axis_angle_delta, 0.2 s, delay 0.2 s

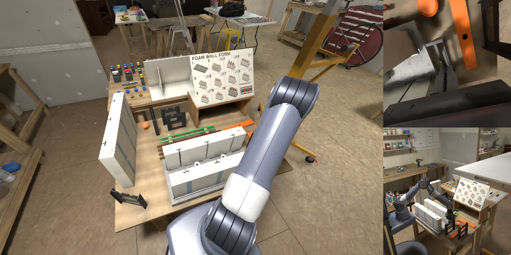R 371 -420 133, 0 0 -100, -4 -100 0, 4. Base. Head -20 47. Camera 16 124 821, 64 -24 -73, -35 -94 0

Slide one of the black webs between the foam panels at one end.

position: 0.0 0.0 5.0; rotation: -0.86 -0.49 -0.13 0.2; gripper: 0.0
base: 0.0 0.0 0.0
